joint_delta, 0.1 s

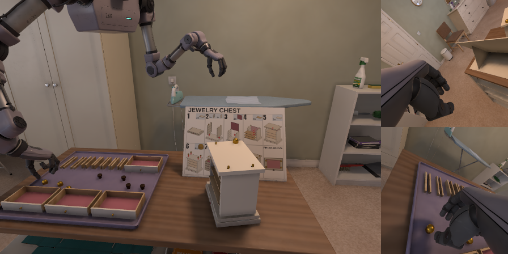R joints -41 43 77 99 -56 -128, 29 -453 876, -1 0 -100, 13 99 0, 32, tips 15 23 124, 23 70 125, 5 71 126, -11 40 66, -27 38 59. L joints -3 8 129 5 -83 -1, 445 299 1190, 10 7 -99, -99 8 -10, 25, tips 15 -27 124, 22 -67 125, 5 -66 125, -13 -67 122, -32 -68 110. Torso joints 734. Base. Camera 896 -813 1329, -46 82 -35, 88 48 -2

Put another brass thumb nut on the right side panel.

R502499501497499503501t500500500i500500500m500500500r500500500l500500500 L502503499503501502501t500500500i500500501m500500500r500500500l500500500 B488495492
